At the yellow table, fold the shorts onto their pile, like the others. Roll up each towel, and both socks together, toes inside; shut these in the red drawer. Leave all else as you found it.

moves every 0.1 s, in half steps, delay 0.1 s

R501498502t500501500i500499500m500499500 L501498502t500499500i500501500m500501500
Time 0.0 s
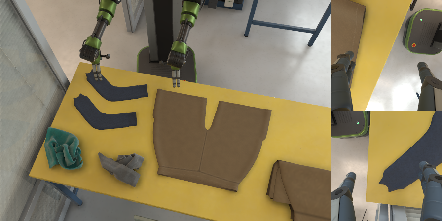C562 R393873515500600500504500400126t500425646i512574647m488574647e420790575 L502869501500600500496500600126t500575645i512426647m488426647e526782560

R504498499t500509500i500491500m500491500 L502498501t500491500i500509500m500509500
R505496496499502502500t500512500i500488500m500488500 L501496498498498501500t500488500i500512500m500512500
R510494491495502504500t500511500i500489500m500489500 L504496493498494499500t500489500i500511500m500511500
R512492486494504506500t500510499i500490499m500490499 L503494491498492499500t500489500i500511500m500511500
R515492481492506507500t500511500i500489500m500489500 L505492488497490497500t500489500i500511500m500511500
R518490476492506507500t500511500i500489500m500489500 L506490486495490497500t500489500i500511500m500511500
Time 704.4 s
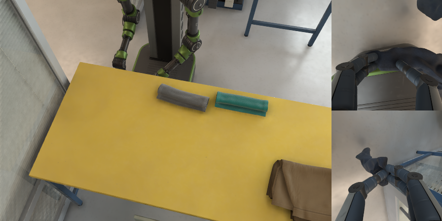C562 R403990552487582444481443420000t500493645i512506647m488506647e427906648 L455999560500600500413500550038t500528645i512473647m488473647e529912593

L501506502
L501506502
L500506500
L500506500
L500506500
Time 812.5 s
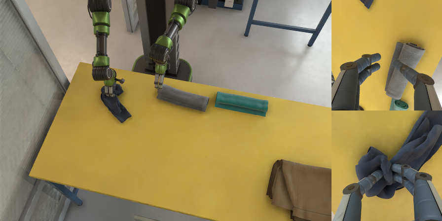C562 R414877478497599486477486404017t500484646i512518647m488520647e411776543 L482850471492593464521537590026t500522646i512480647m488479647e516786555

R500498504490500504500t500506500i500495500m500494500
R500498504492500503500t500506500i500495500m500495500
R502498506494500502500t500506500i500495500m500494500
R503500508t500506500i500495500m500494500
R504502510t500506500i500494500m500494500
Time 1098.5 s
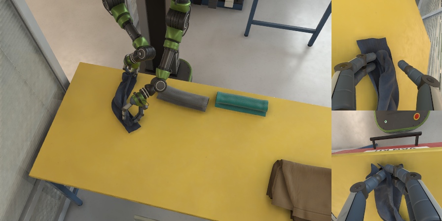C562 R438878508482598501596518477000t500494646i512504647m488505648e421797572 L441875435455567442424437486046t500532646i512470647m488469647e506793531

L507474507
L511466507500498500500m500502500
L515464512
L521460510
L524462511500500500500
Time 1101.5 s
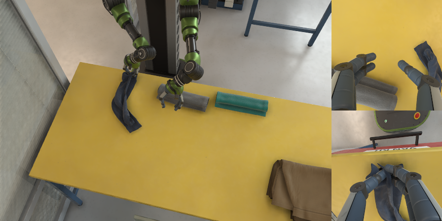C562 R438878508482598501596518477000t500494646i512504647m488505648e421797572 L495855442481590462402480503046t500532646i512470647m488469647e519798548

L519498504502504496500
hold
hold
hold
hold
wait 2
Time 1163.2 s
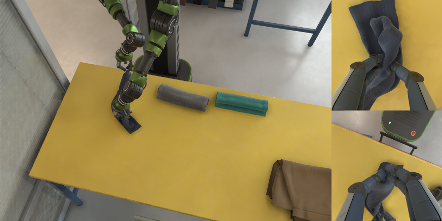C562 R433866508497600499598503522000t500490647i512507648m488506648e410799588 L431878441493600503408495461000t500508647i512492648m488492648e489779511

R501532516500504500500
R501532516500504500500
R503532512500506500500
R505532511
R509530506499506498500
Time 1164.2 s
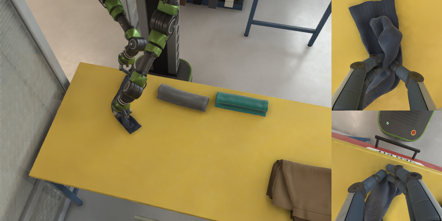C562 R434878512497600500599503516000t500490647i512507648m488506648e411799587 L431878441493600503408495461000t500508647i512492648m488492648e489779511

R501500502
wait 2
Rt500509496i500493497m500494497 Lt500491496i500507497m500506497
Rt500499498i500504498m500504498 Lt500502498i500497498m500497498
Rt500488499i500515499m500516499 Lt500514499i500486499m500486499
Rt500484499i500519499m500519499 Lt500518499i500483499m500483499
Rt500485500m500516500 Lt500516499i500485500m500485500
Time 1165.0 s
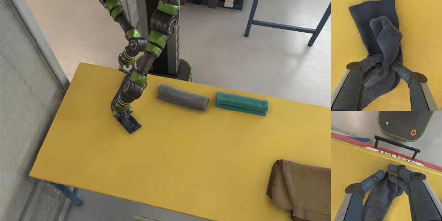C562 R435878512497600500599503516012t500484646i512514647m488514647e411799586 L431878441493600503408495461013t500515646i512485647m488485647e489779511

Rt500492500 Li500492500m500492500
Rt500497500 Lt500503500
hold
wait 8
R501492502499498498500 L501490502
R500484504499496498500 L501482502
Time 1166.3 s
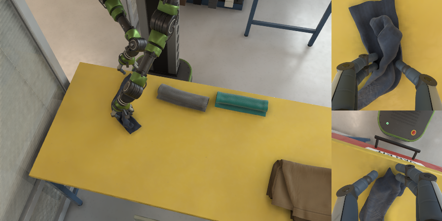C562 R435878512497600500599503516036t500473646i512526647m488526647e411799586 L431878441493600503408495461036t500527646i512474647m488474647e489779511

R502474506501492497500 L502470503
R502466506500488496500 L505462504
R502466506500484496500 L506456506
R502470506501480494500 L510456508500498500500
R500476504501476494500 L517460513503496501500
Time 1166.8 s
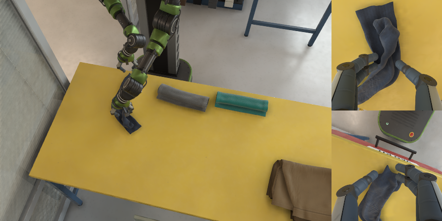C562 R435873513500600499597501523036t500473646i512526647m488526647e410799589 L432871442493600503408495461036t500527646i512474647m488474647e492782515

R502482503501472494500 L530466517505492504500
R502486503501470494500 L543472523510486508500
R504488502501470494500 L553476531514480510500
R504488502502470496500 L562478539517474513500
R504490502502468496500 L568482544519472514500
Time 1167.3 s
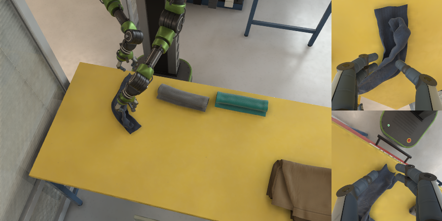C562 R435869513504600502590496544036t500473646i512526647m488526647e407799594 L440864447487599509413493451036t500527646i512474647m488474647e501790526

R504492502502468496500 L569486549519470514500
R504494500502468496500 L567488550520472516500
R504494500502468496500 L560492550517474515500
R504496500502468496500 L553496549515476516500
R503498501502470496500 L548500550514478515500
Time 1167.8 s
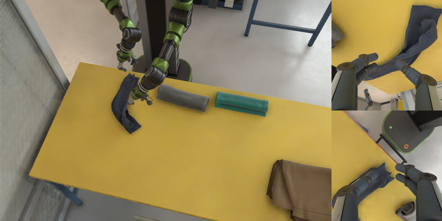C562 R436868513506600505578493562036t500473646i512526647m488526647e406798596 L452862456475595517424491435036t500527646i512474647m488474647e509795537

R503498501502470496500 L545500552511478514500
R504498500502470496500 L544500555511480514500
R504496500504470495500 L543502556510480515500
R503496498504470495500 L543502556511480517500
R503498498505470497500 L541504557511480517500
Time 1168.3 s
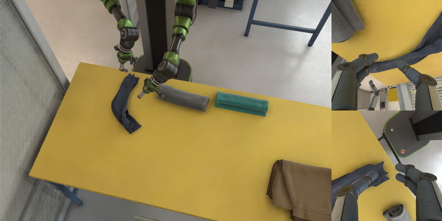C562 R437868513507599509562489577036t500473646i512526647m488526647e405798598 L461862467461590519437489423036t500527646i512474647m488474647e516798550

R503498498503468498500 L540506560511480517500
R504498495503468498500 L537510562509480518500
R505498497503470498500 L534510561508482516500
R503498498503474498500 L530512559507482515500
R503500498503476498500 L525510551506486513500
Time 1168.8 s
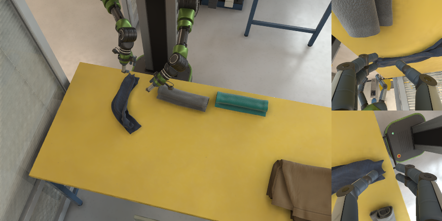C562 R438867512506599513543485589036t500473646i512526647m488526647e406798598 L468864479448583518450487415036t500527646i512474647m488474647e519799566

R502500499503480498500 L521510544505488511500
R501500497502484499500 L515508535504490510500
R502500499502488499500 L513508527503492508500
L506504517
R501498502
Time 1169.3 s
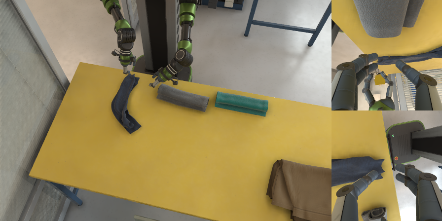C562 R438867511505599516532483593036t500473646i512526647m488526647e406798597 L472866487440578516458486410036t500527646i512474647m488474647e520798575

hold
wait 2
R502502499t500496500i500504500m500504500 Lt500503500i500497500m500497500
R505506497t500488500i500512500m500512500 Lt500512500i500488500m500488500
R507510493500502500500t500486500i500514500m500515500 Lt500520500i500480500m500480500
R509512492502502499500 Lt500525500i500475500m500475500
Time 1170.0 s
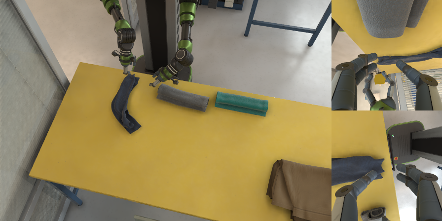C562 R438868511505598516531483594049t500466646i512532647m488532647e407799596 L472866488440578516458486410049t500534646i512468647m488468647e520798576

R510514489502502499500m500506500 Lt500525499i500475499m500475499
R508514490502502499500 Li500483499m500483499
R506516491
R503516493502500499500 Lt500503500
R502518492502500499500
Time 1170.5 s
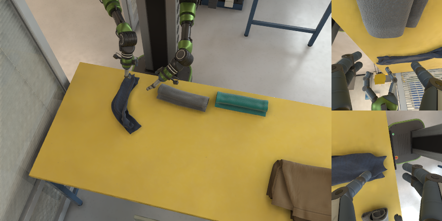C562 R440871509506598518532481593065t500459646i512540647m488540647e408799593 L472866488440578516458486410105t500562645i512440647m488440647e520798576

R499518491503500498500
R500518493
R500520496
R499520498
R500520500
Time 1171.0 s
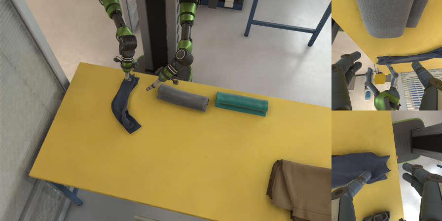C562 R440875507507598519532479592065t500458646i512540647m488540647e410799590 L472866488440578516458486410106t500562646i512440647m488440646e520798576

R500516500
R501514502
hold
hold
R499502503t500499500
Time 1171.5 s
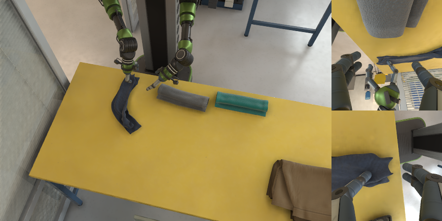C562 R440878507507598519532480593064t500459646i512540647m488540647e410799590 L472866488440578516458486410106t500562646i512440647m488440646e520798576

hold
Rt500498500
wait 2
R500502504498500501500
R501504509495500503500t500498500
R502506515489498505500
R505508518483498506500t500498500
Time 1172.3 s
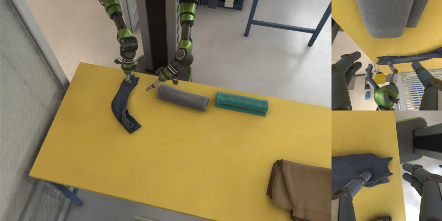C562 R440879507506599516532483593066t500458645i512540647m488540647e409799591 L472866488440578516458486410106t500562646i512440647m488440646e520798576

R504510521479498508500
R505512523475498509500
R506512525473498510500
R506512525473498510500
R505512523473498510500t500501501
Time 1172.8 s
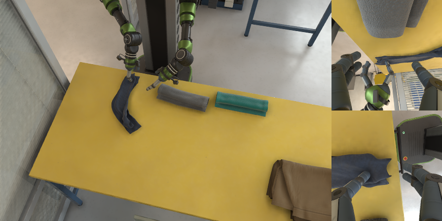C562 R441881511499600498531502595067t500456645i512540647m488540647e404798598 L472866488440578516458486410106t500562646i512440647m488440646e520798576

R505514523473498510500t500502501
R504514521470498509500
R504514521470498509500t500503500
R504514521470498509500
R503512519470498509500
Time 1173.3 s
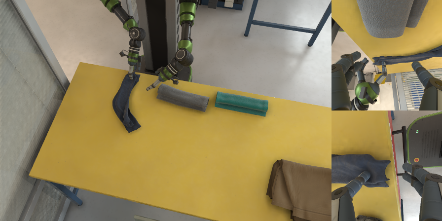C562 R442883514493598479529522593067t500456646i512540647m488540647e399797601 L472866488440578516458486410106t500562646i512440647m488440646e520798576

R505512518472498508500t500503500
R504512517472498508500
R504512517472496508500
R504512517470496509500
R504512517472496508500
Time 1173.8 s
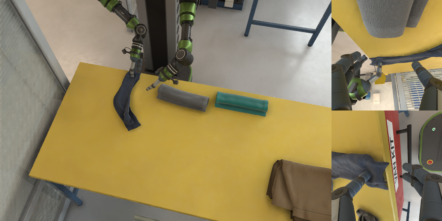C562 R442885517488590459526543587065t500458646i512540647m488540647e395797599 L472866488440578516458486410106t500562646i512440647m488440646e520798576

R504512517472498508500
R504512517472498508500t500502499
R504512514472498508500
R504510514472496508500
R504510514472496508500
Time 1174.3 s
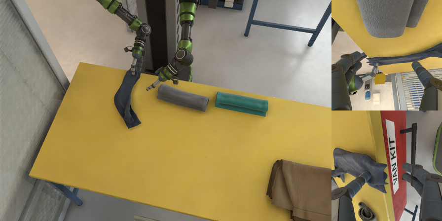C562 R443887520483579441521561576065t500458645i512540647m488540647e396798594 L472866488440578516458486410106t500562646i512440647m488440646e520798576

R504510514472496508500
R501510513472498508500
R501510513472498508500
R503510512472498508500
R503510512474498507500t500501501
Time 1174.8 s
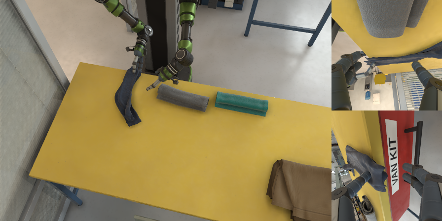C562 R443889522481564426516577562065t500458645i512540647m488540647e405799589 L472866488440578516458486410106t500562646i512440647m488440646e520798576

R502508511477496505500
R503506508482498505500
R502504506486498504500
hold
R499500503
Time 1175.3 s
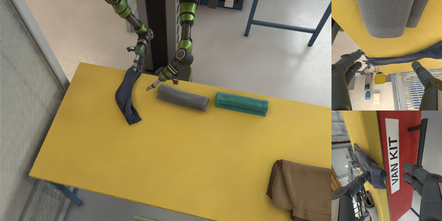C562 R444890523480551416512586550065t500458646i512540647m488540647e421799585 L472866488440578516458486410106t500562646i512440647m488440646e520798576

hold
hold
hold
hold
R498502501
Rt500501499
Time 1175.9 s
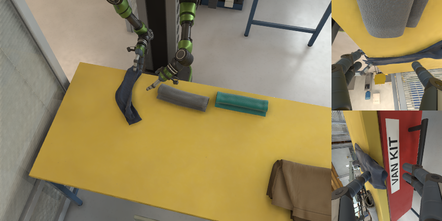C562 R444890523480551416511586549065t500458646i512540647m488540647e423798585 L472866488440578516458486410106t500562646i512440647m488440646e520798576

R498500501
R498500501
hold
hold
hold
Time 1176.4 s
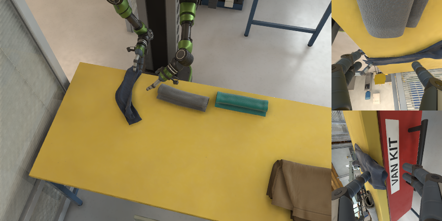C562 R444890523480551416511586549065t500458645i512540647m488540647e423798585 L472866488440578516458486410106t500562646i512440647m488440646e520798576

hold
R500496500t500504501i500498500m500498500
R499494498t500506501i500495500m500495500
R498492497
R498492497t500505500i500495500m500495500
R498492497t500505500i500495500m500495500
R498492497t500505500i500495500m500495500
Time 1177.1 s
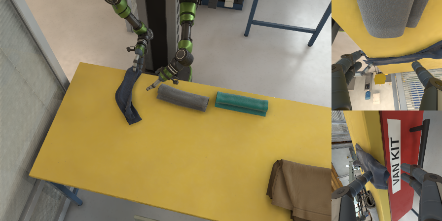C562 R443889523480551416511586549056t500462646i512536647m488536647e420799585 L472866488440578516458486410106t500562646i512440647m488440646e520798576

R501492497t500505500i500495500m500495500
R501492497t500506500i500494500m500495500
R499492498t500506500i500494500m500494500
R498492497t500506500i500494500m500494500
R498492497t500506500i500494500m500494500
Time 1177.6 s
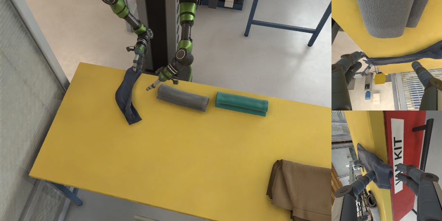C562 R443888522480551416511586549042t500469646i512528647m488529647e416799586 L472866488440578516458486410106t500562646i512440647m488440646e520798576

R500492496t500506500i500494500m500494500
R501492497t500507500i500494500m500494500
R499492498497500499500t500507500i500494500m500494500
R499492498t500507500i500494500m500494500
R498492497t500507499i500494500m500494500
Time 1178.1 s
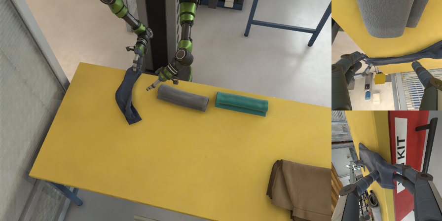C562 R443886521480551416511586549026t500477646i512520647m488520647e414799586 L472866488440578516458486410106t500562646i512440647m488440646e520798576

R498492497t500508499i500494500m500494500
R500492496t500508499i500494500m500494500
R501492497t500507499i500494499m500494499
R501492497t500507499i500494499m500494499
R499492498t500506500i500494500m500494500
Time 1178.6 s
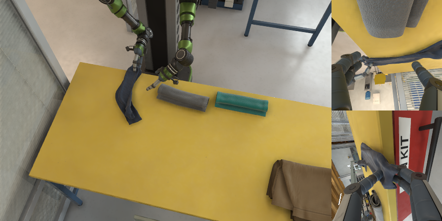C562 R443885520480550416512587548009t500485646i512511647m488512647e412799587 L472866488440578516458486410106t500562646i512440647m488440646e520798576

R498492497t500506500i500495500
R499494498t500507499i500495500m500495500
Rt500503499i500493499m500493499
Rt500505498i500496498m500496498
Rt500508497i500492497m500493497
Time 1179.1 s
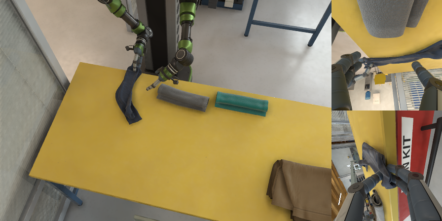C562 R443883520480550416512587549002t500490647i512509648m488508648e410799587 L472866488440578516458486410106t500562646i512440647m488440646e520798576

Rt500510496
Rm500493497
Ri500492497
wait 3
R500498500
R500496500
R500492500502500499500
R499490503504498500500
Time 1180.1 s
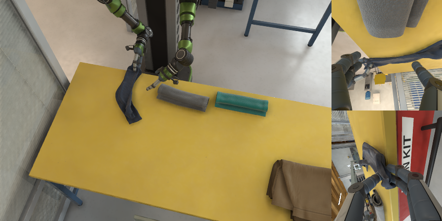C562 R443883520480550416512586549000t500490646i512508648m488507647e409799587 L472866488440578516458486410106t500562646i512440647m488440646e520798576

R499486503509498499500
R499484503511500498500
R498484501516500495500m500493497
R499484498520500494500t500510496i500491496m500492497
R498484497526500493500t500511495
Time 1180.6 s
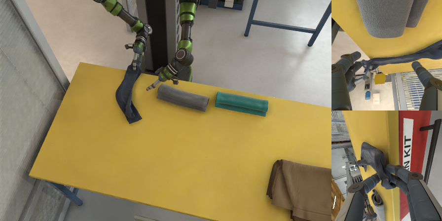C562 R443880520481557420513582556000t500490646i512507648m488507647e402799589 L472866488440578516458486410106t500562646i512440647m488440646e520798576

R498484494531500492500t500512495i500490496m500491496
R497484492535500492500
R496484490537500491500
R496484490537498491500
R496486490536498489500
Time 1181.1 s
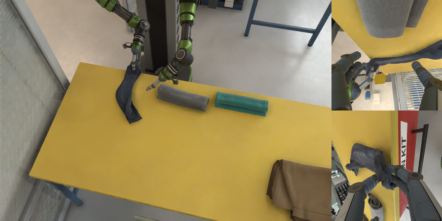C562 R442878519485576436517566574000t500491646i512507648m488507647e392797595 L472866488440578516458486410106t500562646i512440647m488440646e520798576

R496486490536500489500
R498488489537500491500
R498488489537500491500
R498488489537500491500
R497490488539500490500
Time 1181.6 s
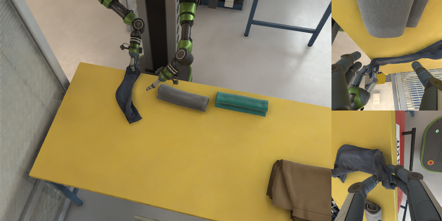C562 R442876517490591459520542588000t500491646i512507648m488508647e390795603 L472866488440578516458486410106t500562646i512440647m488440646e520798576

R497490488539500490500
R496492486539500490500
R496492486537500491500
R498494485537498491500
R498496485537498491500
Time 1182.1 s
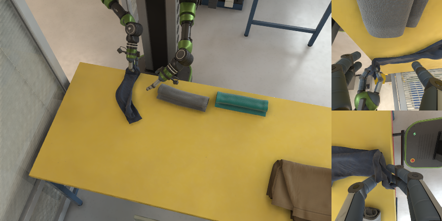C562 R441875514497599486523514596000t500491646i512507648m488508647e396796605 L472866488440578516458486410106t500562646i512440647m488440646e520798576

R496496483539500490500
R496496483539500490500
R494496483539500490500
R494498483539500490500
R494498483539500490500
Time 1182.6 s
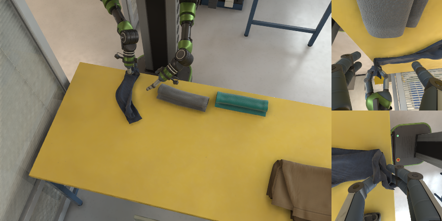C562 R440874511504599517522483596000t500491646i512508648m488508647e407799596 L472866488440578516458486410106t500562646i512440647m488440646e520798576

R495498482537500491500
R495498482537498491500
R495500482535498492500
R494502483535500492500
R494504483535500492500
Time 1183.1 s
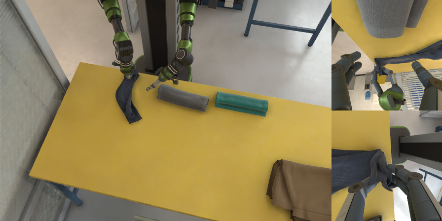C562 R440874508509591540520459589000t500491646i512508648m488508647e412799584 L472866488440578516458486410106t500562646i512440647m488440646e520798576

R494506480535500492500
R494506480535500492500
R495506482532500491500
R495506484529500493500
R494504487523500495500
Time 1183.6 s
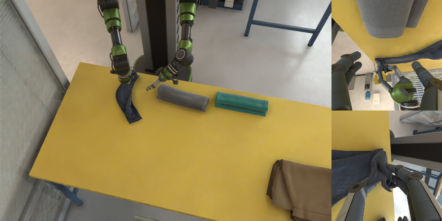C562 R439875504514578561517437576000t500491646i512508648m488508647e416797566 L472866488440578516458486410106t500562646i512440647m488440646e520798576

R496502490517500496500
hold
R499500498
R498500501502500499500
hold
